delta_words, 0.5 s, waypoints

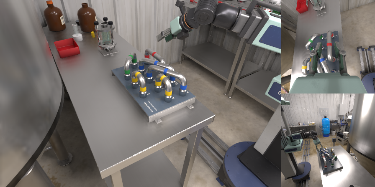R 95 344 799, -54 65 54, 83 31 46, 38. Base. Camera 556, -2 64 77, 100 2 0

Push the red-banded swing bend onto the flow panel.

R right 14 up 35 near 14 tipaway 0 B500500500
